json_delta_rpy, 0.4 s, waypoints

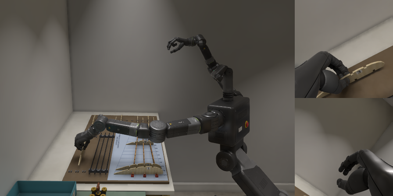R 477 46 598, 46 54 -71, 46 54 71, 14, tips 15 32 125, 23 62 125, 7 61 125, -10 40 66, -22 40 59. L 583 720 76, 20 -12 -97, -74 -67 -7, 0, tips 15 -39 124, 23 -53 125, 6 -53 125, -10 -42 56, -22 -42 51. Base. Camera -537 1525 820, 60 -74 -31, -77 -64 4

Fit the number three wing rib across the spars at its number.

{"right": {"position": {"x": -1.0, "y": 0.3, "z": 0.4}, "thumb": {"thumb_x": 0.0, "thumb_y": 0.0, "thumb_z": -0.7}, "index": {"index_x": 0.1, "index_y": 0.4, "index_z": 0.1}, "middle": {"middle_x": 0.0, "middle_y": 0.5, "middle_z": 0.0}, "ring": {"ring_x": -0.1, "ring_y": 0.4, "ring_z": -0.6}, "little": {"little_x": 0.2, "little_y": 0.0, "little_z": -0.3}}, "left": {"position": {"x": -96.3, "y": -42.9, "z": 36.6}, "rotation": {"roll": 0.3, "pitch": 0.2, "yaw": -27.7}, "thumb": {"thumb_x": 2.0, "thumb_y": -16.5, "thumb_z": -6.6}, "index": {"index_x": -1.9, "index_y": 8.7, "index_z": -3.7}, "middle": {"middle_x": 0.3, "middle_y": 8.3, "middle_z": -5.0}, "ring": {"ring_x": -0.5, "ring_y": 0.5, "ring_z": 0.6}, "little": {"little_x": 0.4, "little_y": 0.0, "little_z": -0.1}}, "base": {"forward": 0.0, "left": -0.1, "turn_left": 0.0}}
